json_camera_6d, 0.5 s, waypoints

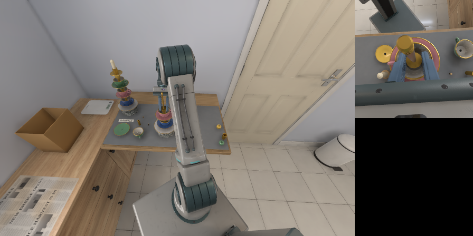R -78 -54 738, -2 97 23, -100 -3 1, 27. Base. Head -31 48. Camera 1553, 0 -67 -74
{"arm": {"position": [-0.078, -0.054, 0.738], "rotation": [-0.016, 0.234, -0.972, -1.000, -0.027, 0.010], "gripper": 0.027}, "base": [0.000, 0.000, 0.000], "head": [-0.541, 0.831]}

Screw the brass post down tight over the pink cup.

{"arm": {"position": [-0.078, -0.050, 0.741], "rotation": [-0.349, 0.179, -0.920, -0.903, -0.325, 0.279], "gripper": 0.012}, "base": [0.000, 0.000, 0.000], "head": [-0.539, 0.831]}
